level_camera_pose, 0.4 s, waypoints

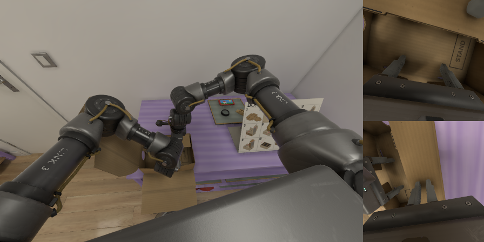R -42 567 340, -18 98 5, -9 -7 99, 14. L -66 652 244, -4 93 36, 99 0 10, 89. Base. Head -15 50. Camera 670, 0 76 65, 100 0 0
R490642335482598505491493599014 L483663311496593536599500510089 B500500500 E500500

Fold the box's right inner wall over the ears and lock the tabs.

R489642341482598505491493599054 L483665312496593537599500511089
